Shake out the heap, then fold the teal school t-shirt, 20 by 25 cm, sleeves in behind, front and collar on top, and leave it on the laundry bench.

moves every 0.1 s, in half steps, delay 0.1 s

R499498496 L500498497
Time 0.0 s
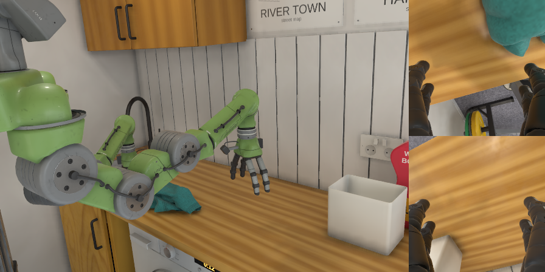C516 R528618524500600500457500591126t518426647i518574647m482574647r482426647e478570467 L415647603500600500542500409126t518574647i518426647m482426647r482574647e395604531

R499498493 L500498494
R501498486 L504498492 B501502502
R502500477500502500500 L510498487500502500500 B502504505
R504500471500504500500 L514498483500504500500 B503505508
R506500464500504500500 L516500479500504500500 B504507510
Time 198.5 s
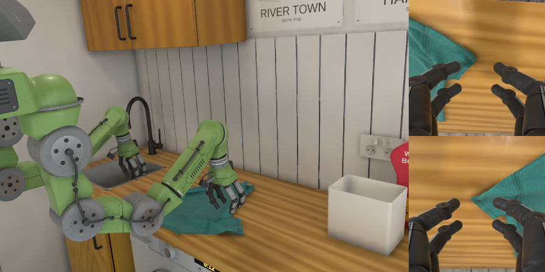C516 R511636522512599513427500568045t519469647i518530647m482531647r482469647e451613471 L419636607512598512427500568045t519530647i518469647m482469647r482530647e368601541

hold
hold
hold
hold
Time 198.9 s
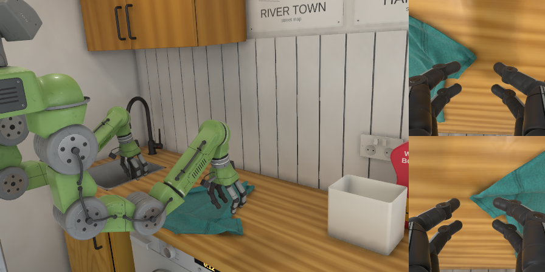C516 R510635521512598513427500568045t519469647i518530647m482531647r482469647e451613471 L418635606513598513427500568045t519530647i518469647m482469647r482530647e368601540

hold
hold
hold
R503504503 L506504500
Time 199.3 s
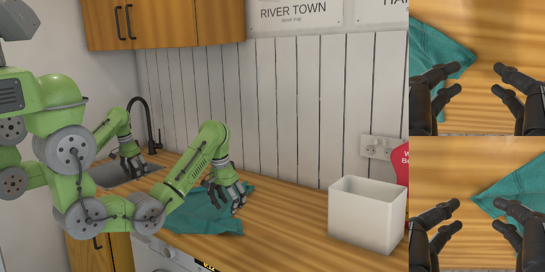C516 R511636522512599512427500568045t519469647i518530647m482531647r482469647e451613471 L419636607512598512427500568045t519530647i518469647m482469647r482530647e368601541

R509510511502498499500 L513510502502502499500
R518520521503496497500 L525520508503504497500
R526532531502494496500 L533532511504504499500
R528540534 L536540514503504500500
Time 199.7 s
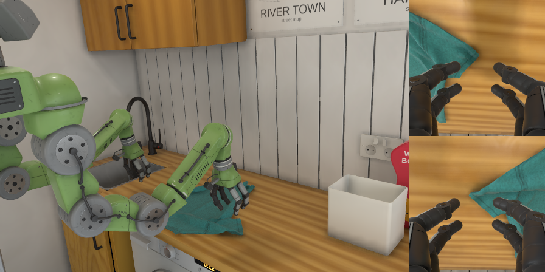C516 R514640526513598514425500567045t519469647i518530647m482531647r482469647e454616474 L424640609513598514428500570045t519530647i518469647m482469647r482530647e371603543

R525544529502496496500 L532544513503504500500e517524511
R518546521503496497500e505516506 L525546511503504497500
R512550514 L517550504
R508548506 L508548501503502497500
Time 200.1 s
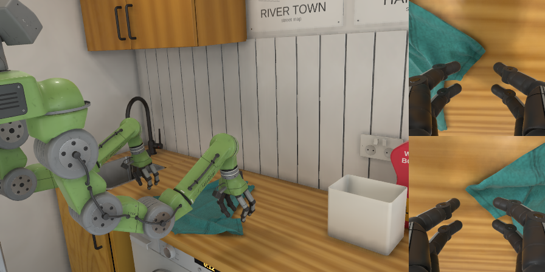C516 R519650532513598514424501565045t519469647i518530647m482531647r482469647e456618476 L430650612514598514430499572045t519530647i518469647m482469647r482530647e373607544

R500556500 L500556497
R499546498 L499546498
R499534498 L498534501
R499516498 L498516501
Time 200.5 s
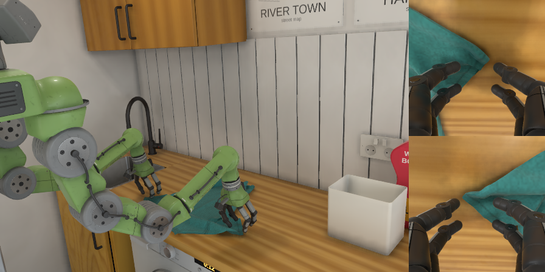C516 R519660532513598515424501565045t519469647i518530647m482531647r482469647e454622475 L430660612514598515431499572045t519530647i518469647m482469647r482530647e373611543

L499504498
R497498497 L497498497
L497498497
hold
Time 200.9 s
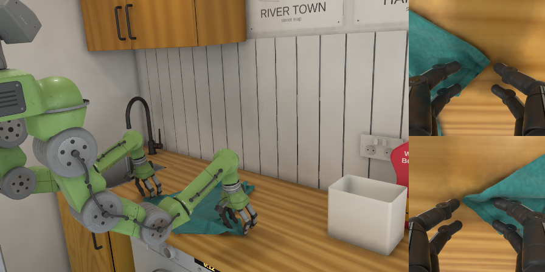C516 R519660532514598515424501565045t519469647i518530647m482531647r482469647e454622475 L430661612514598515431499572045t519530647i518469647m482469647r482530647e372611543

hold
R500504500 L499504498
R500508500 L499508498
R499510498 L499510498
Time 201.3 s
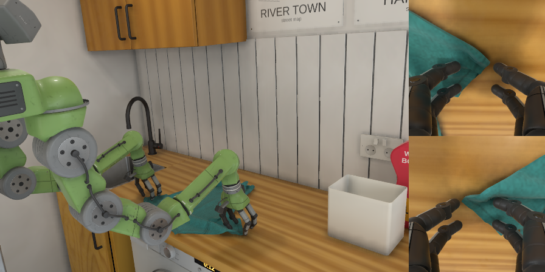C516 R519662532513598515424501565045t519469647i518530647m482531647r482469647e454623475 L430662612514598515431499572045t519530647i518469647m482469647r482530647e372612543

R497508497 L499508498
hold
R499504498
hold
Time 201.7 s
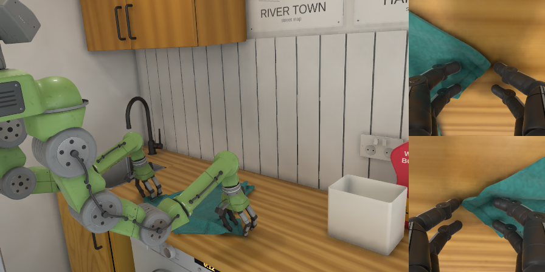C516 R519662532514598515424500565045t519469647i518530646m482531647r482469647e454623474 L430662612515598515431499572044t519530647i518470646m482469647r482530647e372612543

hold
Rt500503500i500498501m500497500r500503500 Lt500497500i500502501m500503500r500497500
R499504498t500505500i500496501m500495500r500505500 Lt500495500i500504500m500505500r500495500
Rt500506500m500495500r500505500 L497506500t500495500m500505500r500495500
R499506498499500498500t500506500i500495500m500495500r500505500 Lt500495500i500505500m500505500r500495500
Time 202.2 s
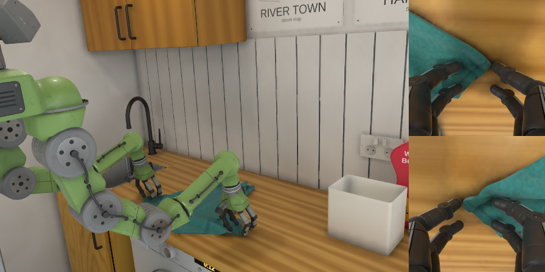C516 R519662532513598515424500565039t519474647i518529647m482527647r482473647e454623475 L431662612515598515431500572038t519526647i518472646m482473647r482527647e373612543

Rt500506500i500495500m500495500r500505500 Lt500495500m500505500r500495500
Rt500506500i500495500m500495500r500505500 Lt500495500i500504501m500505500r500495500
Rt500506500i500495500m500495500r500505500 Lt500495500i500504501m500505500r500495500
Rt500506500i500495500m500495500r500505500 Lt500495500m500505500r500495500
